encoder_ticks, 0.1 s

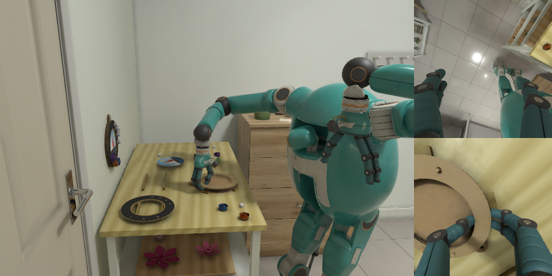R joints 52 74 -53 112 76 -81 26, 399 -317 23, -1 -1 -100, 92 38 -2, 24, tips 0 -21 145, 12 19 146, -12 20 146. L joints 98 103 -60 128 -61 99 -38, 307 322 313, -1 0 -100, 0 -100 0, 126, tips 0 75 145, 12 -74 147, -12 -74 147. Torso joints 473. Base. Camera 975 855 619, -43 -86 -28, -89 45 0
2636,2886,1441,3322,2914,1123,2348,24,0,-21,145,12,19,146,-12,20,146,3162,3215,1362,3501,1354,3172,1615,126,0,75,145,12,-74,147,-12,-74,147,473,0,0,2048

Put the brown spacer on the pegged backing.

2633,2886,1441,3324,2911,1128,2348,22,0,-22,145,12,18,146,-12,19,146,3163,3214,1363,3501,1354,3173,1616,126,0,75,145,12,-74,147,-12,-74,147,473,0,0,2048
